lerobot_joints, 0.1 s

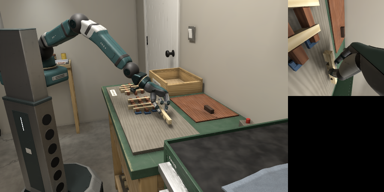R joints 91 59 74 -6 -58, 23 -766 53, -52 -44 -73, 66 -75 -2, 3, tips 15 33 124, 16 57 125, 6 44 69. Torso joints 662. Base. Camera -855 -1153 465, 83 45 -34, 47 -88 -4
{"j1.pos": 91.2, "j2.pos": 58.7, "j3.pos": 73.7, "j4.pos": -6.0, "j5.pos": -58.1, "grip.pos": 3, "thumb_x.pos": 15.1, "thumb_y.pos": 32.8, "thumb_z.pos": 123.7, "index_x.pos": 16.0, "index_y.pos": 56.7, "index_z.pos": 125.0, "middle_x.pos": 6.2, "middle_y.pos": 43.9, "middle_z.pos": 68.8, "t1.pos": 662.0, "forward.pos": 0.0, "left.pos": 0.0, "turn_left.pos": 0.0}

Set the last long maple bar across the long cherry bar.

{"j1.pos": 90.3, "j2.pos": 53.7, "j3.pos": 82.5, "j4.pos": -11.6, "j5.pos": -58.8, "grip.pos": 0, "thumb_x.pos": 16.2, "thumb_y.pos": 44.3, "thumb_z.pos": 120.2, "index_x.pos": 17.9, "index_y.pos": 45.7, "index_z.pos": 121.1, "middle_x.pos": 6.2, "middle_y.pos": 43.9, "middle_z.pos": 67.2, "t1.pos": 661.9, "forward.pos": 0.2, "left.pos": 0.0, "turn_left.pos": 0.0}
